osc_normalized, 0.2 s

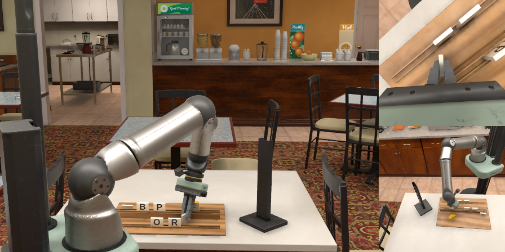R 463 307 39, -31 -15 -94, -43 90 0, 8. Base. Camera -280 -1152 729, 45 87 -22, 89 -46 -1

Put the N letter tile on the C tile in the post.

[0.000, 0.000, 0.068, 0.000, 0.000, 0.000, 1.00, 0.000, 0.000, 0.000]
